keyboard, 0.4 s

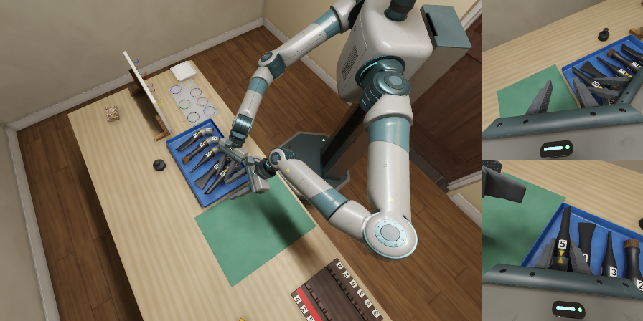R -94 941 369, -35 77 -54, -80 6 60, 36. L -48 832 267, -67 72 -16, -22 1 98, 54. Camera 995, -1 90 43, 100 1 0

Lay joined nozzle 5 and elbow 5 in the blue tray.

R> d1 f18 x10
